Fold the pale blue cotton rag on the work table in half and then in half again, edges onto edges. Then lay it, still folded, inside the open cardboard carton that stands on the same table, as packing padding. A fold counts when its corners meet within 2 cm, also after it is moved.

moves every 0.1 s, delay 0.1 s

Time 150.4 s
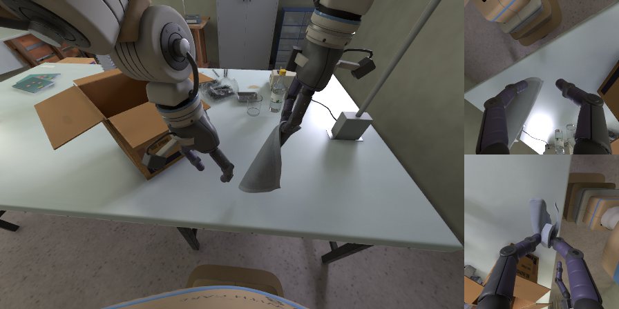C548 R529555323489599504489503401000t500493647i500510648e572487276 L491575304521597508416514552047t500532646i500468647e422491291 E505548

R509496514502498497500 L515508504514495488500
R509496514502499497500 L517510505514495488500
R508495513502499497500 L518511504514494488500
R507495513502498497500 L518511505514494488500
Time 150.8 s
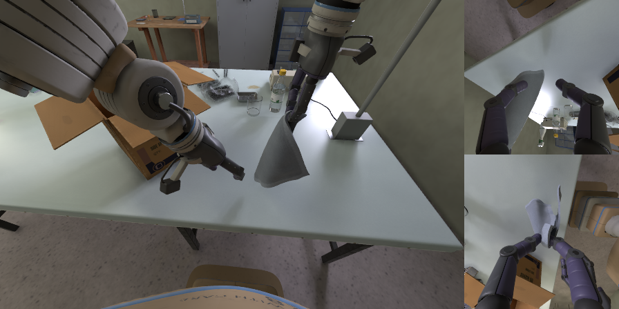C548 R533553330493600506492505400000t500493647i500510648e566487276 L498579307536589529415518549047t500532646i500468647e425494293 E505548

R507495513502498496500 L518511505515494488500e531504505
R507496512502499497500 L517511505514494489500
R507497511502499497500 L516509504513494490500
R506498509502499498500 L513507503511496492500
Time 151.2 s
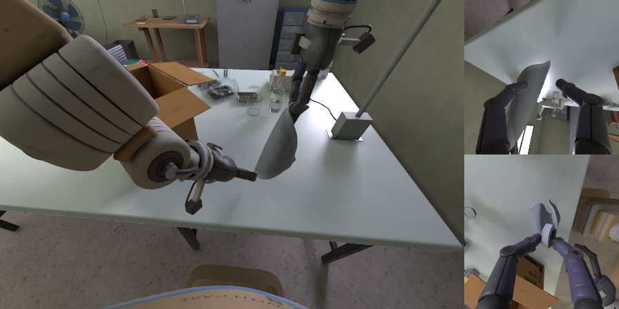C548 R536552336497600508494508400000t500493647i500510648e560489276 L505584310545575549414523546047t500532646i500468647e440495294 E505548

R503498504 L508503501507498495500
hold
hold
hold
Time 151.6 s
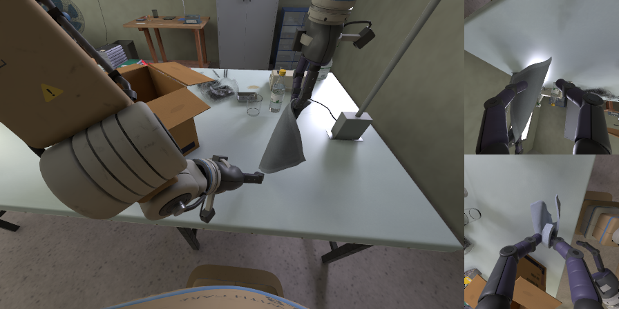C548 R537552338498600509495509401000t500493647i500510648e558489276 L508585311548568556414524545047t500532646i500468647e447496293 E505548

hold
hold
hold
R501499498
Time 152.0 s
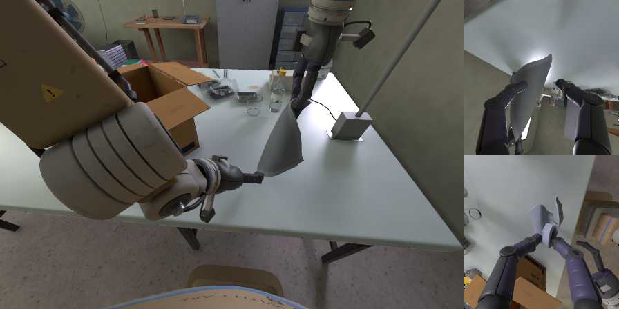C548 R537552338498600509495509401000t500493647i500510648e558489276 L508585311548568556414524545047t500532646i500468647e447496293 E505548

hold
hold
R500499498
hold
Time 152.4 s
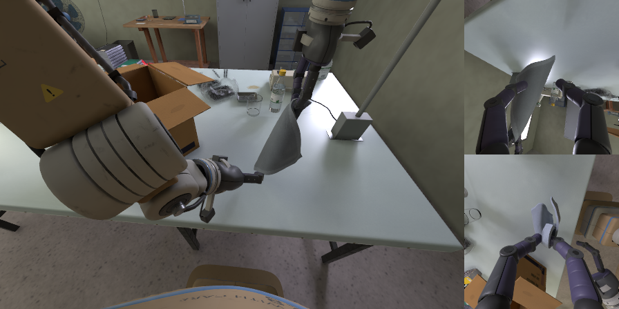C548 R537552338498600509495509401000t500493647i500510648e559489276 L508585311548568556414524545047t500532646i500468647e447496293 E505548

hold
hold
hold
hold
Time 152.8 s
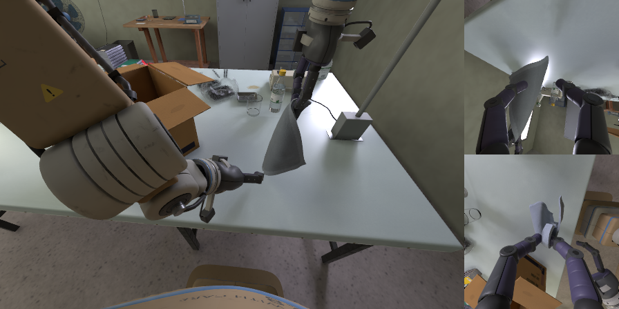C548 R537552338498600509495509401000t500493647i500510648e559489276 L508585311548568556414524545047t500532646i500468647e447496293 E505548

hold
hold
hold
hold
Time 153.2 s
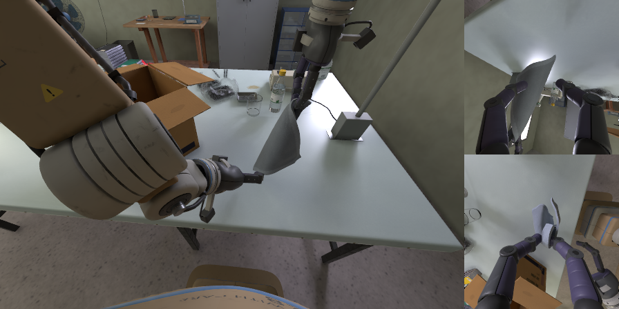C548 R537552338498600509495509401000t500493647i500510648e559489276 L508585311548568556414524545047t500532646i500468647e447496293 E505548

hold
hold
hold
hold
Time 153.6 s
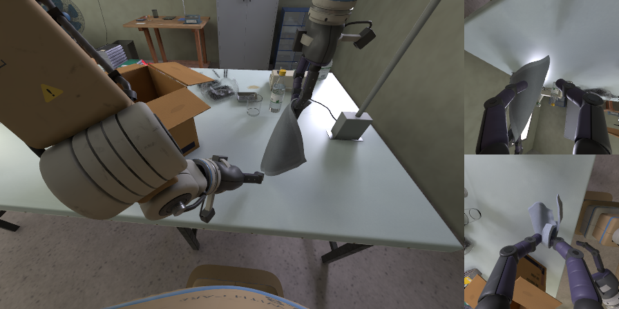C548 R537552338498600509495509401000t500493647i500510648e559489276 L508585311548568556414524545047t500532646i500468647e447496293 E505548

hold
hold
hold
hold
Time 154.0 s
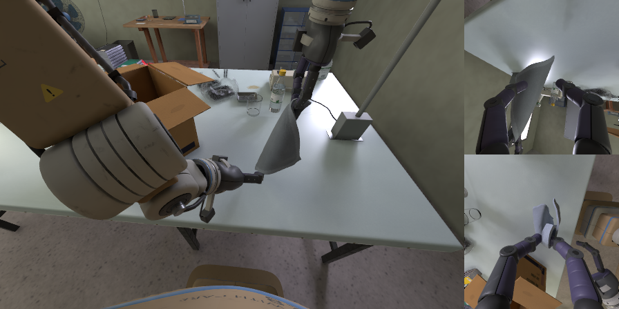C548 R537552338498600509495509401000t500493647i500510648e559489276 L508585311548568556414524545047t500532646i500468647e447496293 E505548

hold
hold
hold
hold
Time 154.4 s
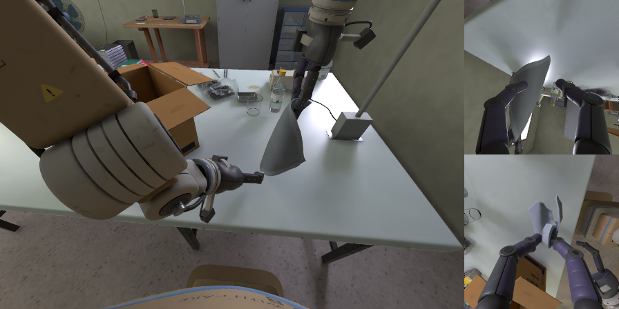C548 R537552338498600509495509401000t500493647i500510648e559489276 L508585311548568556414524545047t500532646i500468647e447496293 E505548

hold
hold
hold
hold
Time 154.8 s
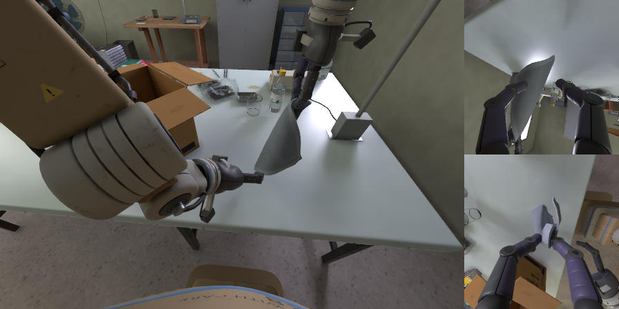C548 R537552338498600509495509401000t500493647i500510648e559489276 L508585311548568556414524545047t500532646i500468647e447496293 E505548

hold
hold
hold
hold
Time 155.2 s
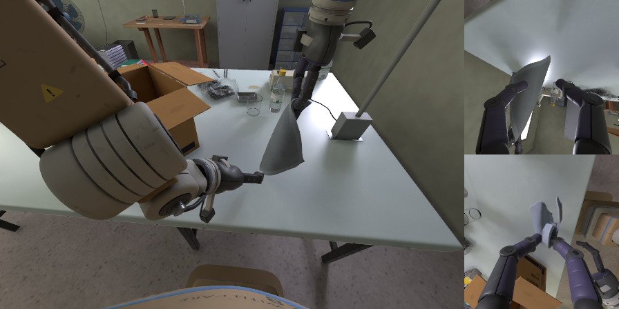C548 R537552338498600509495509401000t500493647i500510648e559489276 L508585311548568556414524545047t500532646i500468647e447496293 E505548

hold
hold
hold
hold
